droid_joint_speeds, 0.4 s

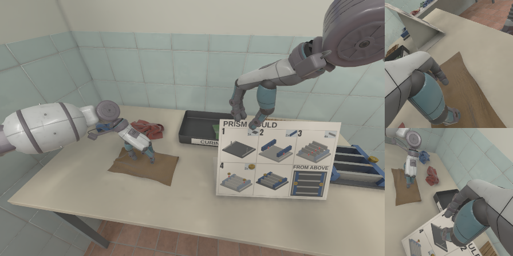R joints 134 60 -90 133 86 -65 39, 555 -106 342, 0 0 -100, 78 62 0, 25, tips 21 35 153, 29 81 155, 6 81 155. L joints 93 63 -81 101 113 -65 -71, 623 274 37, 0 0 -100, 14 99 0, 42, tips 22 -15 153, 21 -101 155, 9 -54 93. Torso joints 460. Base. Head 6 40. Camera 211 8 588, 76 7 -64, 10 -100 0

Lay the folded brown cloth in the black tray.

[0.00, 0.00, 0.00, 0.00, 0.00, 0.00, 0.00, 0.79, 0.000, 0.000, 0.000, 0.000, 0.000, 0.000, 0.000, 0.000, 0.000, -0.05, -0.02, 0.00, -0.03, -0.02, 0.03, -0.03, 0.64, 0.000, 0.000, 0.000, 0.000, 0.000, 0.000, 0.000, 0.000, 0.000, 0.000, 0.000, 0.000, 0.000, 0.00, 0.00]
